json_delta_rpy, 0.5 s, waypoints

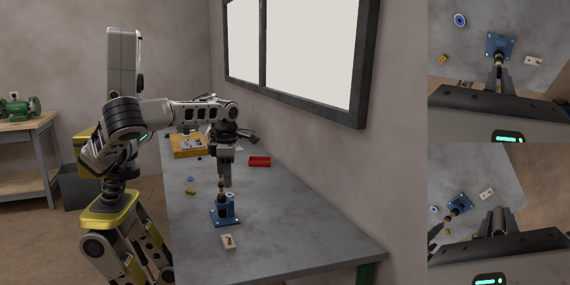R 438 -199 287, 0 0 -100, 0 -100 0, 24. L 392 39 212, -1 0 -100, 29 -96 0, 10. Base. Camera 504 -1006 662, -12 95 -30, 99 11 -5

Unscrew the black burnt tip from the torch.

{"right": {"position": {"x": -0.4, "y": 0.1, "z": 0.9}, "grip": 0.00}, "left": {"position": {"x": 0.0, "y": 0.0, "z": 5.1}, "rotation": {"roll": 0.0, "pitch": 0.0, "yaw": 51.1}, "grip": 0.00}}
